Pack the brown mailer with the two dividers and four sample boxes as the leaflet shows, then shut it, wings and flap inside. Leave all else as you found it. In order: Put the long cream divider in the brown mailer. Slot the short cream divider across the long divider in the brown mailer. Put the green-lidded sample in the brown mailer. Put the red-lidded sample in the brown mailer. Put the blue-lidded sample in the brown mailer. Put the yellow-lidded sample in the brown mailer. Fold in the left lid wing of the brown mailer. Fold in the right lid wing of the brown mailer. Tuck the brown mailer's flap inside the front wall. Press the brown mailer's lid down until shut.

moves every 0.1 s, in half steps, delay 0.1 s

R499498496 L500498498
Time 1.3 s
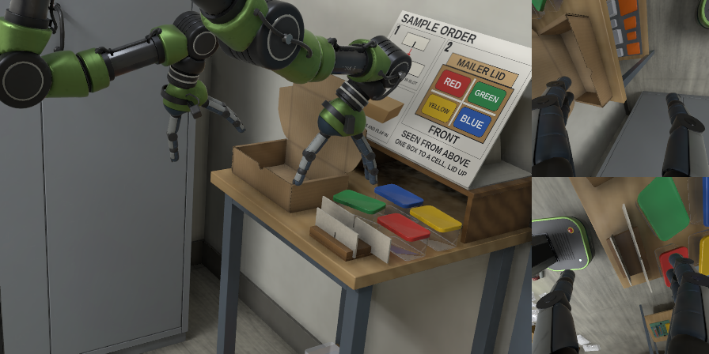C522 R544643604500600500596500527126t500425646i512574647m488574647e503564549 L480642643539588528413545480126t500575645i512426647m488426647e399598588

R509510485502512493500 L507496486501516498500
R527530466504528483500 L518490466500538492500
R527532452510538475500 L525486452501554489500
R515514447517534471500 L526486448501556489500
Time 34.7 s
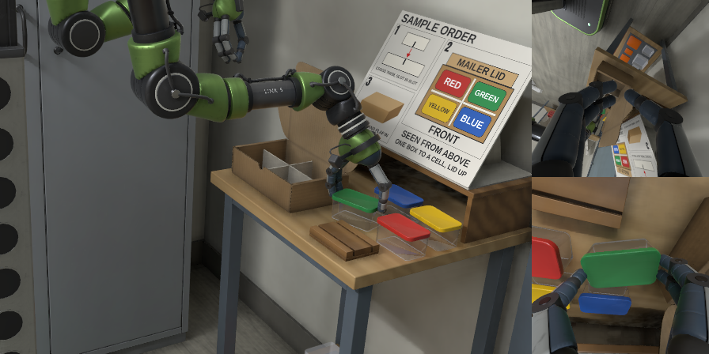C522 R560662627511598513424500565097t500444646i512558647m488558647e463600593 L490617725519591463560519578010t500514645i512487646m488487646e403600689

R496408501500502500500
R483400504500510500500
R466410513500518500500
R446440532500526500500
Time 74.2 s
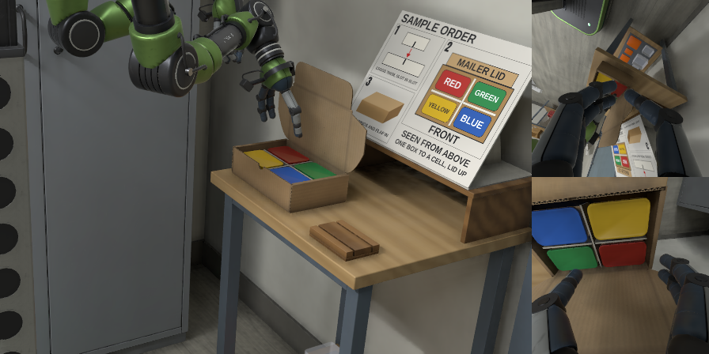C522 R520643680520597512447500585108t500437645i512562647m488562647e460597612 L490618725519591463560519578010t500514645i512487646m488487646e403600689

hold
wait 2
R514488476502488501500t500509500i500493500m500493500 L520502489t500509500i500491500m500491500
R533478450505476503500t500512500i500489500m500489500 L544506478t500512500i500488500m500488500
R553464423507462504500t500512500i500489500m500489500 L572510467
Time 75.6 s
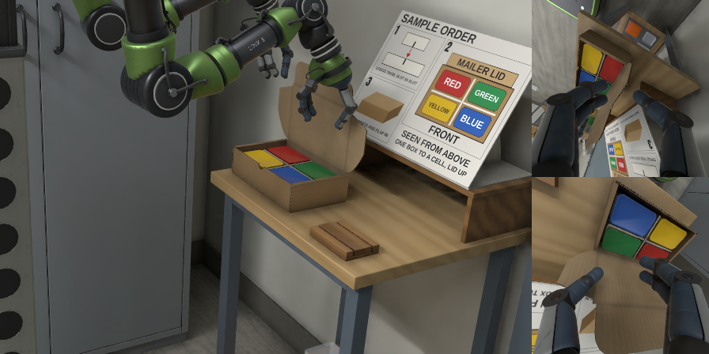C522 R543628649500596529410487543046t500469646i512532647m488532647e460600594 L518622713519591463560520578034t500526645i512475647m488475646e420596691

R587466453516420506500i500498499m500498499
R580480490518420506500t500507499i500497499m500497499
R566492516517430504500t500501500i500498500m500498500
R541498523513454501500
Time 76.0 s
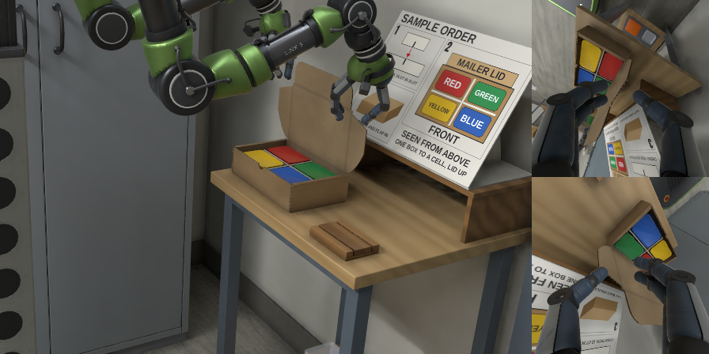C522 R556622640483593533402481502035t500474645i512526646m488526646e472598594 L519622712519591463560519578034t500526645i512475647m488475646e420596691

hold
R503498505
R498496500502498500500
hold
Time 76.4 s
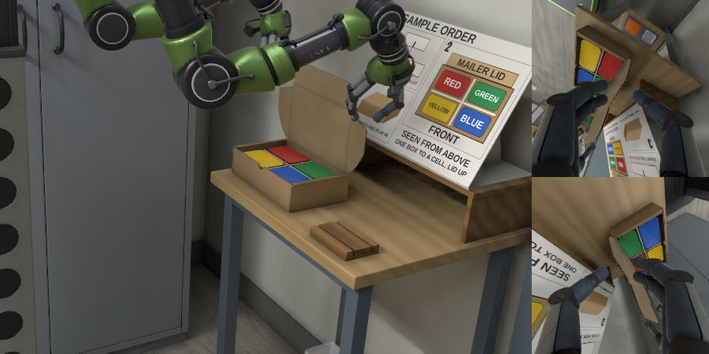C522 R562622643475591534404481481033t500474646i512525647m488525647e480595595 L519622712519591463560519578034t500526645i512475647m488475646e420596691

hold
hold
hold
hold
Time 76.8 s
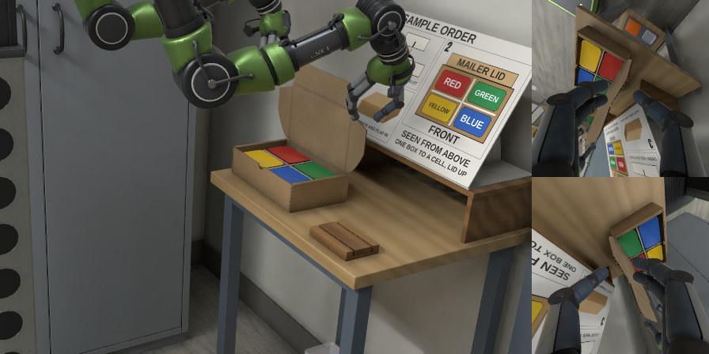C522 R562622643475591534404481481033t500474646i512525647m488525647e480595595 L519622712519591463560519578034t500526645i512475647m488475646e420596691

R494500501 L496498501
hold
hold
hold
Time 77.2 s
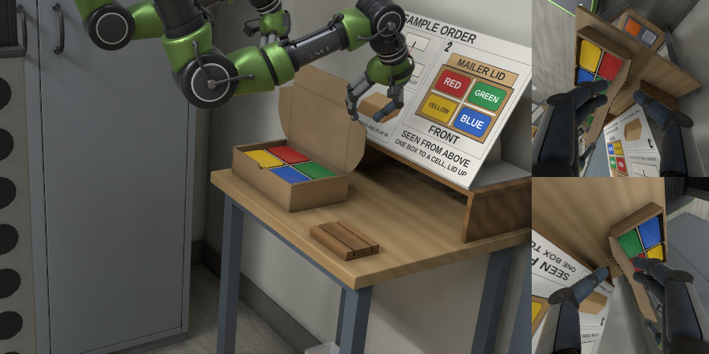C522 R561622643475591534404481481033t500474646i512525647m488525647e480595595 L519622712519591463560519578034t500526645i512475647m488475646e420596691

hold
hold
L498498500
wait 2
R495510503t500502500i500498500m500498500 L499510494t500499500i500501500m500501500
R492522508498498500500t500505499i500496499m500496499 L501524489t500494498i500504499m500504499
R487538514t500502500i500498500m500498500 L503540481t500499500i500501500m500501500
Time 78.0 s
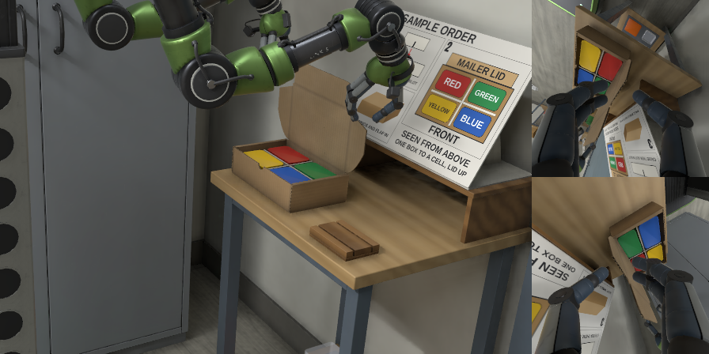C522 R561623643475591534404481481032t500475646i512524647m488524647e479595595 L519623712519591463560519578033t500526645i512475647m488475646e420596691

R486546516t500505499i500495499m500496499 L507546478t500494499i500505499m500505499
R486546516t500501500i500499500m500499500 L506546476t500499501i500502501m500502501
R487540516t500505498i500496499m500496499 L505540480t500497500i500503500m500503500
R490526509500500498500t500499501i500501501m500500501 L503526487t500501501i500500501m500500501
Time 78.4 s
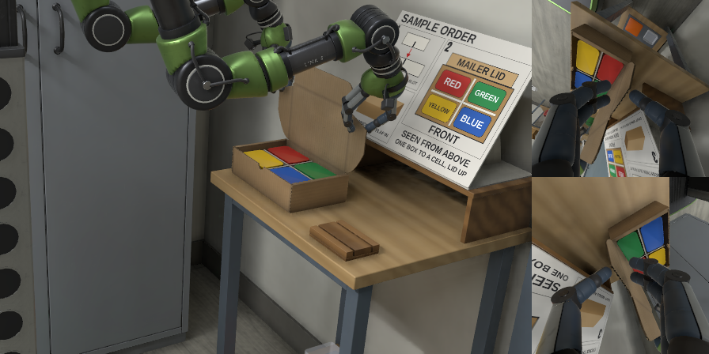C522 R559630646474591533404480480025t500479645i512520646m488521646e477596596 L520630709519591463560519578025t500521645i512479646m488479646e419596689

L500514494
hold
Rt500499500
R498498500
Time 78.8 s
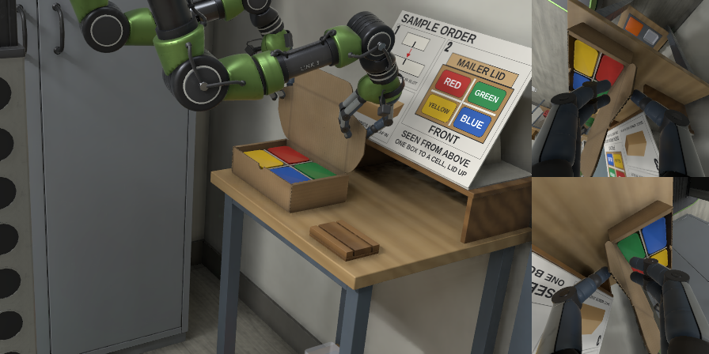C522 R558633647475591533404481480026t500478646i512521647m488521647e476597596 L521633708519591463560519578026t500522646i512479647m488479647e418597689

hold
Rt500505500i500494500m500494500 Lt500495500i500506500m500506500
hold
Rt500505500i500494499m500494499 Lt500495500i500506500m500506500
Rt500505500i500494499m500494499 Lt500495500i500506500m500506500
Rt500505500i500494500m500494500 Lt500495500i500506500m500506500
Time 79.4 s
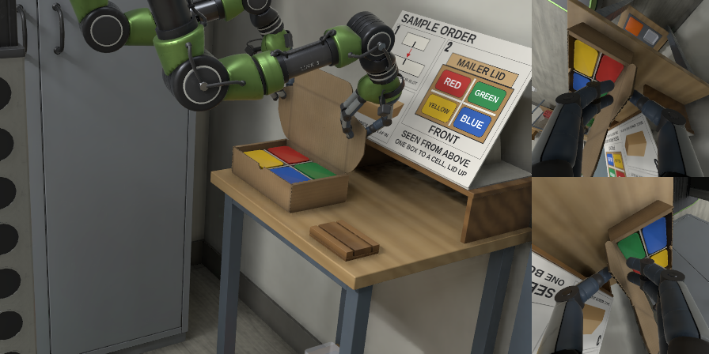C522 R559633647475591533404481480016t500483645i512516647m488516647e476597596 L521633708519591463560519578016t500517646i512484647m488484647e418597689

Rt500505500 Lt500494500i500506500m500506500
Rt500505500i500495500m500495500 Lt500494500i500506500m500506500
Rt500500499i500494500m500499500 Lt500500499i500506499m500502499
Rt500499500i500494500 Lt500495498i500504498m500505498
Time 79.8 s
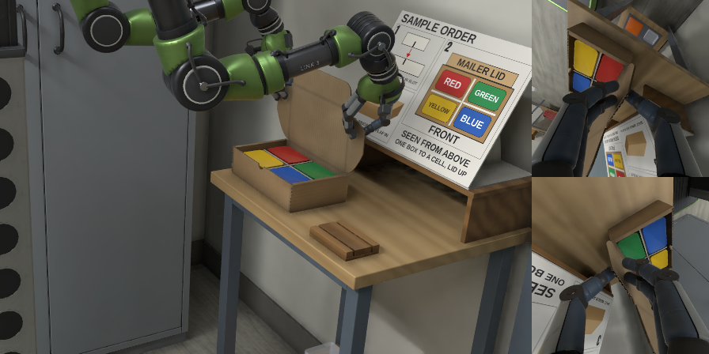C522 R559633647475591533404481480006t500487646i512510647m488511647e476597596 L521633708519591463560519578005t500512646i512491647m488489648e418597689

Rt500505498i500497499m500495498 Lt500486493i500509495m500512494
Rt500515494i500493495m500489495 Lt500478489i500513493m500517492
Rt500522489i500488492m500483492 Lt500479488i500513493m500520490
Rt500522489i500487493m500481491
